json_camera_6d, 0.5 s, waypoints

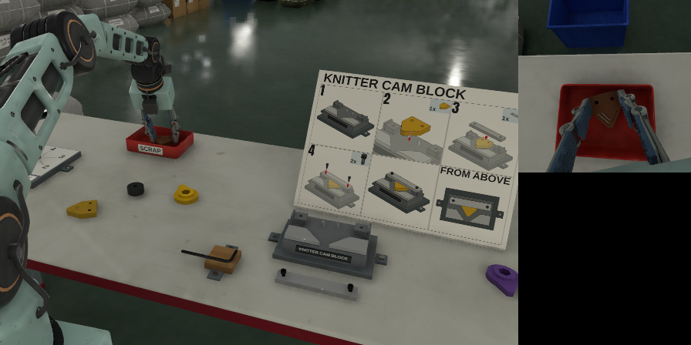R -261 -104 1226, 1 60 80, 100 2 -3, 49. Base. Camera 530, 3 -88 -48
{"arm": {"position": [-0.261, -0.104, 1.226], "rotation": [0.035, -0.800, 0.599, 0.999, 0.023, -0.027], "gripper": 0.049}, "base": [0.000, 0.000, 0.000]}

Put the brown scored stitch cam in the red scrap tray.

{"arm": {"position": [-0.260, -0.104, 1.225], "rotation": [0.035, -0.800, 0.599, 0.999, 0.023, -0.026], "gripper": 0.063}, "base": [0.000, 0.000, 0.000]}
